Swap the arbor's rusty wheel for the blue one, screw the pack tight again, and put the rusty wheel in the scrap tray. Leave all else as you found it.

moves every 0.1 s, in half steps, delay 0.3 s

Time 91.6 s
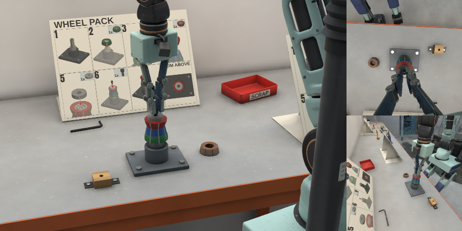C525 R488642567500600500416500445011e553546514

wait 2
R506506501
R508506499
R510506500
R512506500
R514506501
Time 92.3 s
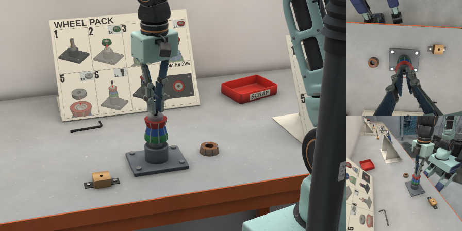C525 R488642567499600500416500445011e553545514

R500500500500500500500
hold
hold
R502500500
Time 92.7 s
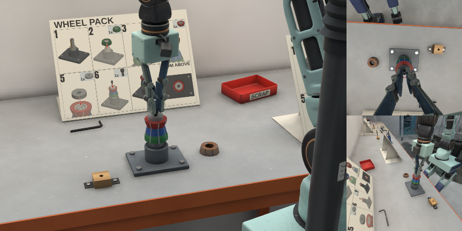C525 R488642567499600501416499445011e554545513

hold
R502500500500506500500
R502500502498532498500
R500500502498562498500
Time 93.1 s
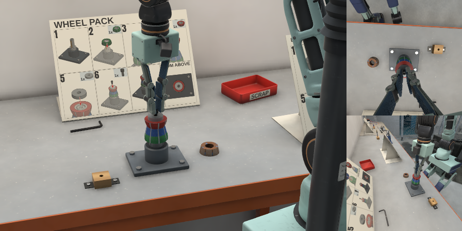C525 R488642567499600501416499445011e554545514

R500500502498588498500
R502500502500602500500
R502500502500608500500
R502500502500608500500
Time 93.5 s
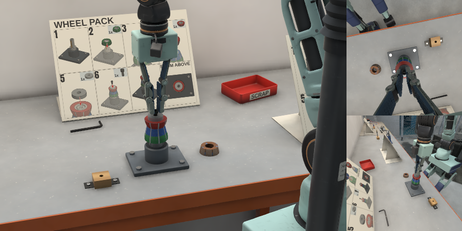C525 R488642567500600500403500475011e553546514

R502500502500608500500
R502500502500608500500
R502500502500608500500
R502500500500610500500
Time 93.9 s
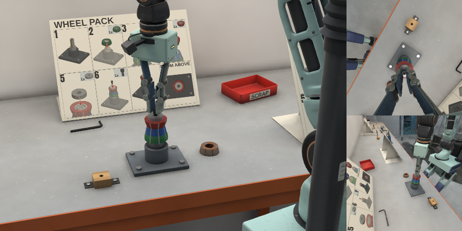C525 R488642567500600500415500553011e550546512

R502500500500610500500
R502500500500610500500
R504500501500610500500
R504500501500608500500
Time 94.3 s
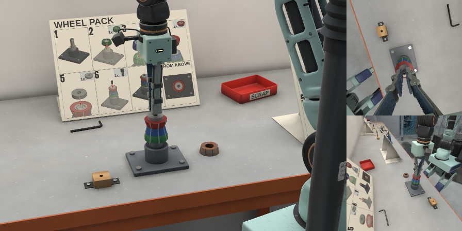C525 R488642567500600500482500598011e549545510

R502500500500610500500
R502500500500610500500
R502500500500610500500
R502500500500608500500
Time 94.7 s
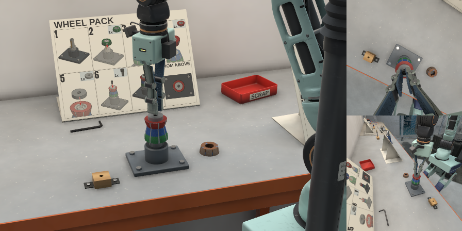C525 R488642568500600500559500581011e547545508

R502500498500608500500e487500483
R502500498502608500500
R502500498500608500500
R502500500500610502500
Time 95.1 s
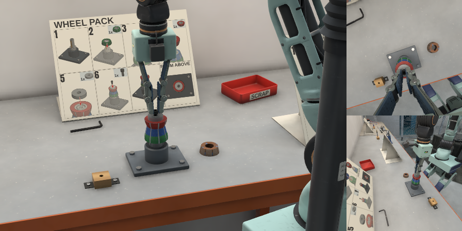C525 R488642568500600500600500510011e545546506

R502500500500608500500
R502500500500610500500
R500500500500608500500
R500500500500608500500
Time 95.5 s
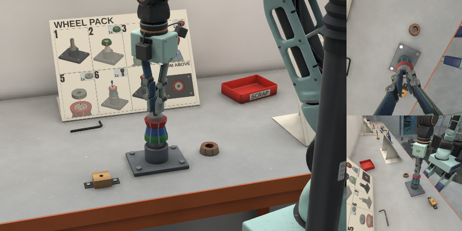C525 R488642568500600500575500433011e542546503

R500500500502596500500
R500500500502576500500
R500496500500546500500
R500494500
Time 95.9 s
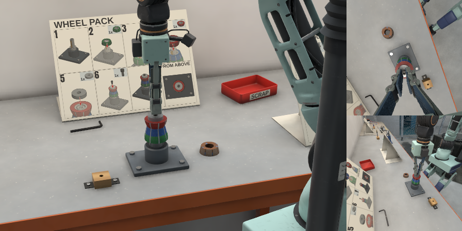C525 R488642568500600500504500400011e539547501

hold
hold
R500500500500500500500
hold
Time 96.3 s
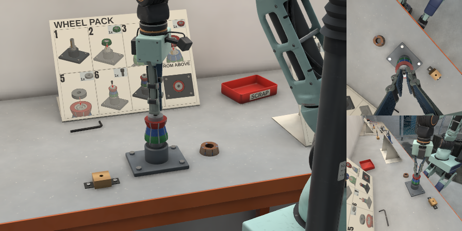C525 R488642567500600500476500403011e538547500

hold
hold
R500500500500500500514
R500500500500500500512
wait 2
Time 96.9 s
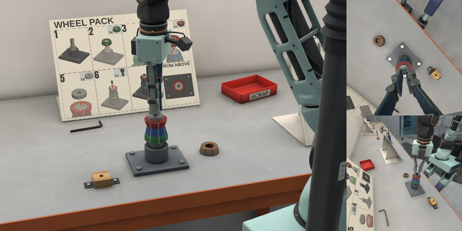C525 R488642567500600500476500403011e538547500

R500498498500488500500
R500496500500456500500
R500496502500426500500
R500498502500404500500
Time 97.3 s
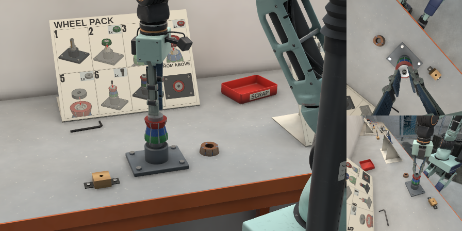C525 R488642568500600500476500403023e538547500

R500500500500394500500
R500500500500392500500
R500500500500390498500
R500500500500388498500
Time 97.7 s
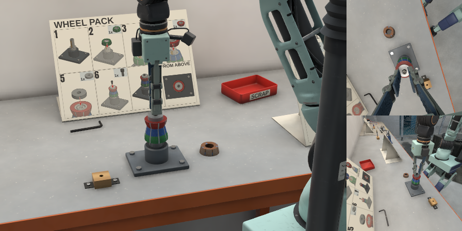C525 R488641568500600500526500403023e540546502

R500500500500386500500
R502500500500390500500
R500500500500390498500
R500500500500388498500
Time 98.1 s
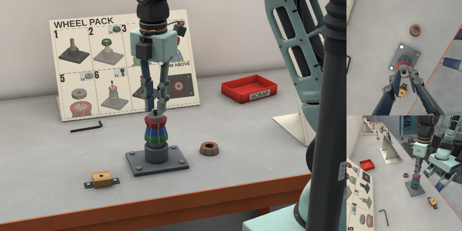C525 R488641567501600500589500454023e543546504

R500502500498388500500
R500502500498388500500
R500500500500388498500
R500500500500388500500
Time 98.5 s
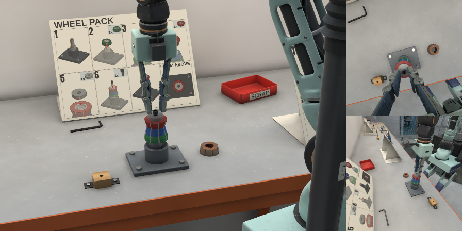C525 R488642568500600501593499536023e545545506

R500500500500386500500
R500500500500388500500
R500500500500390498500
R500502500500388498500
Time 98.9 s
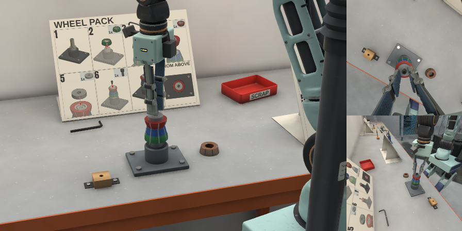C525 R488642567500600500535500594023e548545509

R500502500500388500500
R500500500500390500500e506500503
R500500500500388500500
R498500500500388498500
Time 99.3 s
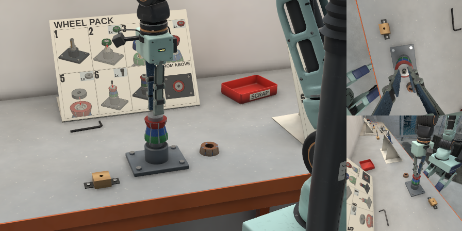C525 R488642568500600500453500588023e550545511

R500500500500396498500
R500500500500406500500
R500502500500428500477
R500502500500464500500
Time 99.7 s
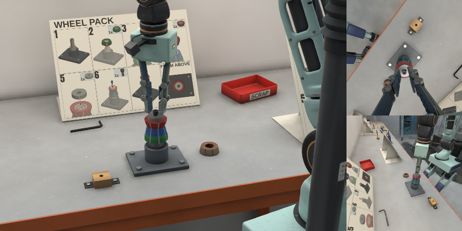C525 R488642568500600500403500524023e551546513

R500500500500490500500
hold
hold
hold
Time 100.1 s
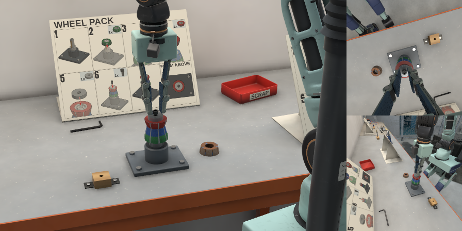C525 R488642568500600500404500472016e552546514

R500500500500512500500
R500500500500542500500
R500500500500572500500
R502500500500596500500
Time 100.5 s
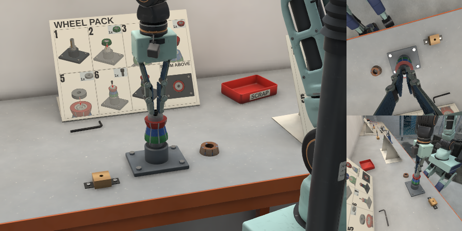C525 R488642568500600500404500472011e552546514

R502500500500608502500
R502500500500610502500
R500500500500612500500
R500500500500612500500
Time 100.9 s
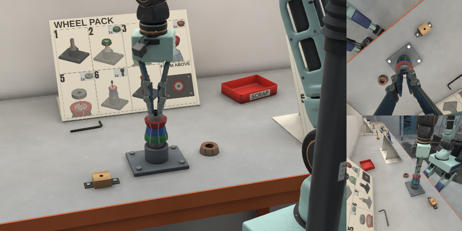C525 R488642568500600500402500521011e551546513

R502500500500612500500
R502500500500610500500
R502500500500612500500
R502500500500614500500
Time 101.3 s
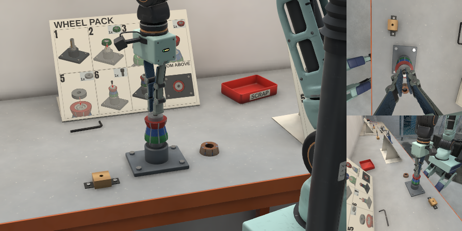C525 R488642568500600500451500587011e549545511

R502500500500612500500
R502500500500610502500
R502500500500612502500
R502500500500612500500
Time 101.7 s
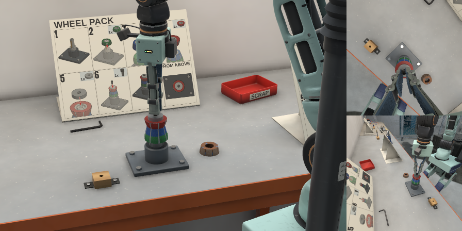C525 R488642568500600500533500594011e547545509

R502500500500612500500
R502500500500612500500e484502485
R502500500500612500500
R502500500500610500500
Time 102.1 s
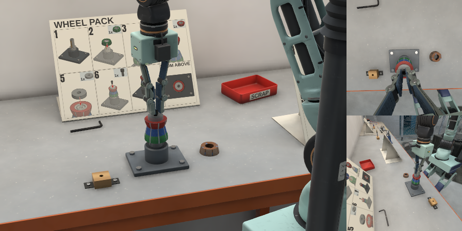C525 R488642568500600500592500539011e545546507

R502500500500610500500
R502500500500610500500
R502500500500610500500
R502500500500612500500
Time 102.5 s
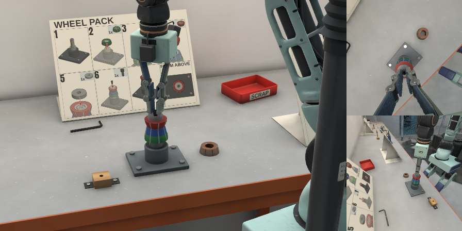C525 R488642568500600500590500456011e543546504

R502500500502606500500
R502500500502594500500
R502500500500570500500
R502500500500536500500
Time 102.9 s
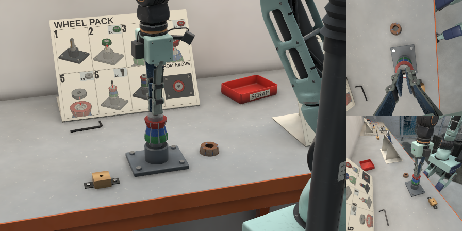C525 R488642568500600500528500404011e540547502

hold
hold
R502500500500500500514
R502500500500500500512
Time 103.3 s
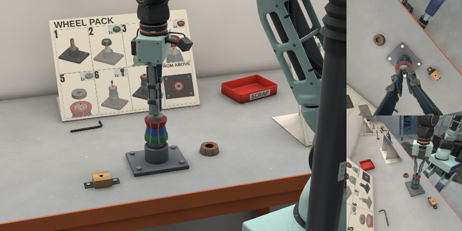C525 R488642568500600500476500403011e538547500

hold
hold
R498500500500496500500
R500500500500472500500
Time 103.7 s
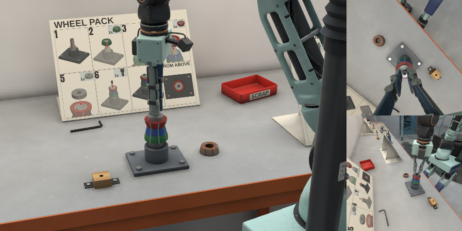C525 R488642568500600500475500403021e539547500

R500500500500442498500
R500500500500416498500
R498500500500396500500
R500500500500390500500
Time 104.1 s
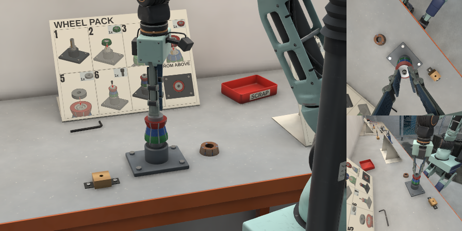C525 R488642568500600500484500401023e539547500

R502500500500388498500
R500500500498388498500
R500500500498388500500
R500500500500390500500
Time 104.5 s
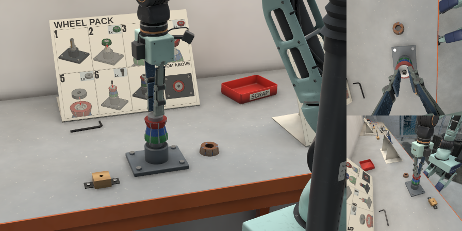C525 R488642568500600500553500415023e541546503

R500500500500390500500
R500500500500388498500
R500500500500388498500
R500498500500388500500
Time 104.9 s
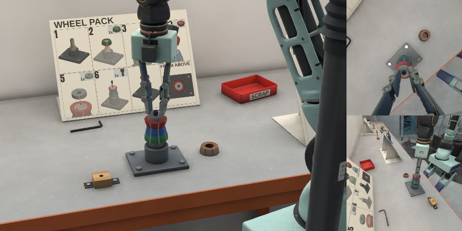C525 R488642568500600500599500484023e544546505

R500500500500388500500
R500500500500386498500e503500505
R500500500500388498500
R500500500498390498500
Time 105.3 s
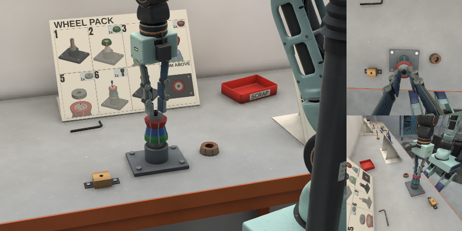C525 R488642568500600500578500562023e546545507

R500500500500390500500
R498500500500386500500
R500500500500388498500
R500500500500390498500
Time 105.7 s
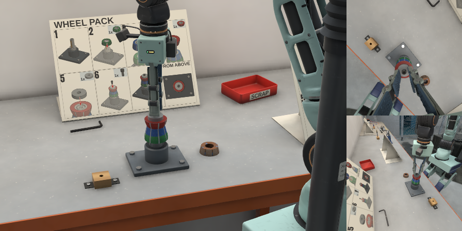C525 R488642568501600500505500600023e548546509

R500500500500390500500
R500500500500390500500
R500500500500388498500
R500500500500402498500
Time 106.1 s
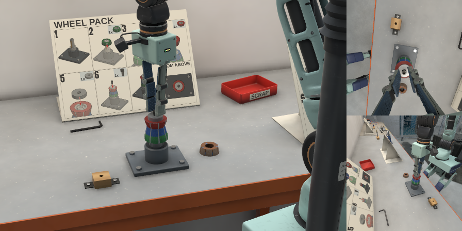C525 R488642568501600500428500569023e550546511

R500500500500416500477
R500500500500448500500
R500500500500480500500
hold
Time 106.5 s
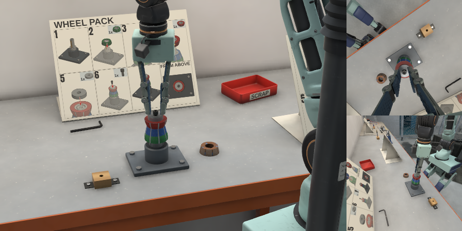C525 R488642568501600500400501496023e552546514

hold
hold
hold
hold
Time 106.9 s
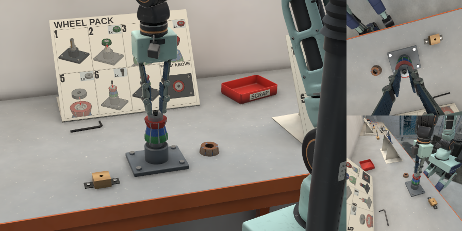C525 R488642568500600500404500472023e553546514

R500500500500502500500
R500500500500528500500
R500500500500560500500
R500500500500584500500
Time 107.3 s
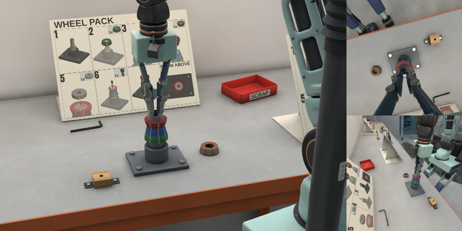C525 R488642568500600500404500472011e553546514

R500500500500602502500
R500500500500610502500
R500500500500612502500
R500500500500610500500
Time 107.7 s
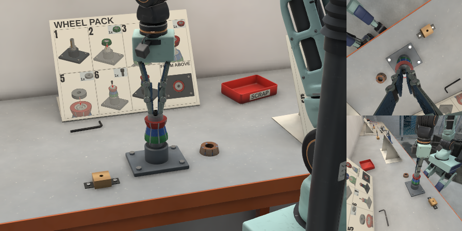C525 R488642568501600500401501512011e552546513

R500500500500612500500
R500500500500612502500
R500500500500612502500
R500500500500614500500
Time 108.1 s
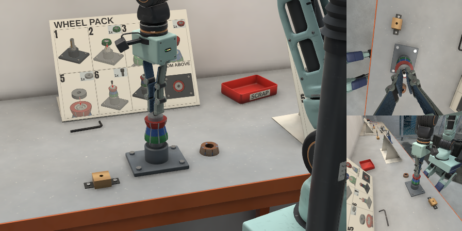C525 R488642568500600500441500581011e550546511

R500500500500612500500e484500485
R500500500500612502500
R500500500500612500500
R500500502500612500500
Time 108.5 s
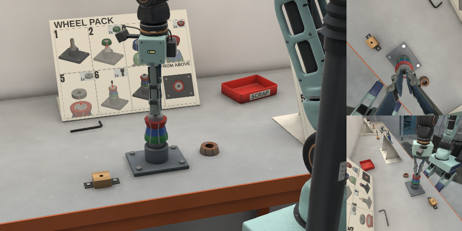C525 R488642567500600500522500598011e548546509

R500500502500610500500
R500500502502610502500
R502500502502610500500
R502500502500610500500
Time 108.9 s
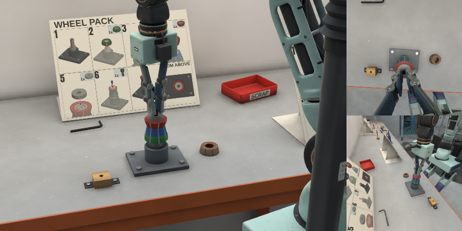C525 R488642567501600500588500547011e545546507

R502500502500612500500
R502500500502610500500
R502500500502610500500
R502500500502610500500
